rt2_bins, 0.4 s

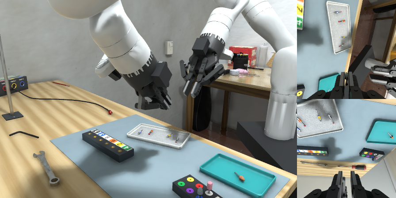R 437 -117 180, 42 49 -76, -76 64 -1, 15. L 519 -44 166, -45 -52 -73, -40 -61 68, 6. Camera 558 489 333, -1 -96 -29, -100 1 0

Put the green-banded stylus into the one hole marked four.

0 110 112 138 128 128 128 210 167 122 107 195 99 170 255
